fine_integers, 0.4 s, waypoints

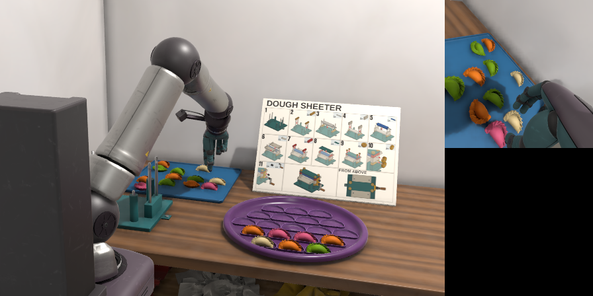R 682 -80 81, 0 0 -100, 96 28 0, 40, tips 15 19 124, 24 74 126, 6 75 126, -10 40 66, -21 39 59. Base. Camera -701 -413 547, 94 20 -28, 22 -98 3
68243,-7988,8071,-18823,-25105,20,4039,1474,1917,12444,2366,7425,12568,594,7487,12580,-1012,3994,6578,-2128,3922,5929,0,0,0

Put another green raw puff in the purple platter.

72309,-2236,5403,-18377,-25424,35,4077,1440,1901,12452,2364,7373,12568,591,7530,12576,-1017,4003,6575,-2095,3912,5935,-12,-16,0
